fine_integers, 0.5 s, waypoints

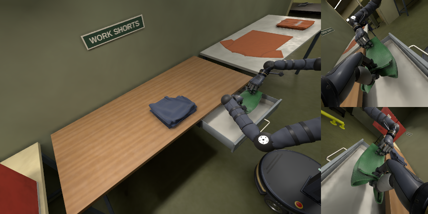R 541 -33 177, 1 26 -97, 3 97 26, 4, tips 16 34 125, 22 53 126, 4 55 126, -12 46 121, -27 49 110. L 539 174 176, 1 -26 -97, -4 97 -26, 6, tips 14 -36 124, 23 -56 126, 3 -57 125, -13 -51 122, -27 -51 109. Base. Camera 194 998 1013, 63 -35 -69, -61 -78 -16
54100,-3285,17704,493,31081,4039,443,1552,3430,12453,2223,5291,12635,415,5456,12575,-1190,4640,12138,-2737,4933,10954,53941,17441,17623,-605,31051,-4034,574,1442,-3553,12409,2330,-5559,12602,332,-5695,12533,-1264,-5084,12209,-2736,-5071,10907,0,0,0

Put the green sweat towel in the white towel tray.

53716,-115,9366,515,31050,4052,25,1958,6997,10741,1874,3167,11613,480,4309,11990,-1126,4310,11966,-2717,4998,10951,53603,20731,9271,-595,31063,-3989,0,1905,-6916,10763,1946,-3601,11714,437,-4610,12032,-1227,-4889,12123,-2743,-5095,10905,16,0,0
